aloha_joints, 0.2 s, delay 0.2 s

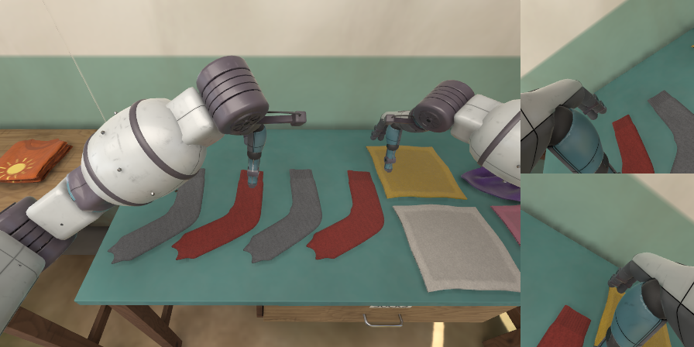R joints 83 61 -67 99 50 -61 47, 788 -373 948, 1 0 -100, 100 -7 1, 119, tips 21 -14 152, 30 130 154, 6 130 155. L joints 75 28 -53 124 32 -108 63, 639 18 1051, 0 0 -100, -100 0 0, 119, tips 22 14 152, 30 -130 154, 6 -130 154. Torso joints 491. Base. Head 0 46. Camera 190 0 1458, 70 0 -72, 0 -100 0
[1.316, 0.492, -0.920, 2.158, 0.562, -1.889, 1.100, 1.00, 0.022, 0.014, 0.152, 0.030, -0.130, 0.154, 0.006, -0.130, 0.154, 1.442, 1.066, -1.172, 1.733, 0.873, -1.072, 0.813, 1.00, 0.021, -0.014, 0.152, 0.030, 0.130, 0.154, 0.006, 0.130, 0.155, 0.491, 0.000, 0.000, 0.000, 0.001, 0.798]

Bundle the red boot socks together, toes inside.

[1.315, 0.484, -0.927, 2.159, 0.564, -1.876, 1.086, 1.00, 0.022, 0.011, 0.152, 0.030, -0.127, 0.154, 0.006, -0.127, 0.154, 1.438, 1.066, -1.172, 1.729, 0.872, -1.066, 0.813, 0.99, 0.021, -0.010, 0.153, 0.030, 0.127, 0.155, 0.006, 0.127, 0.155, 0.491, 0.000, 0.000, 0.000, 0.001, 0.797]
